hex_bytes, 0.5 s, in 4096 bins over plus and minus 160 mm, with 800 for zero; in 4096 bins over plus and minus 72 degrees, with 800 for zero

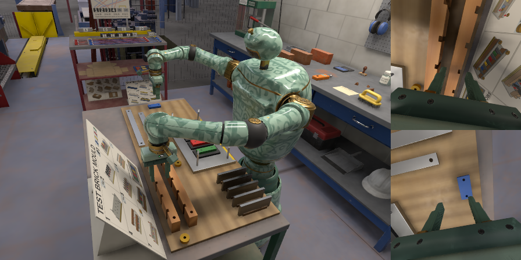R -190 599 1280, 0 100 0, -39 0 92, 54. L -93 608 637, 0 100 -1, -92 -1 -40, 42. Base. Camera 1564, 3 54 84, 100 -5 0

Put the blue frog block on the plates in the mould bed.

837940A218067FC7FF8228008008008008008009E4800800800
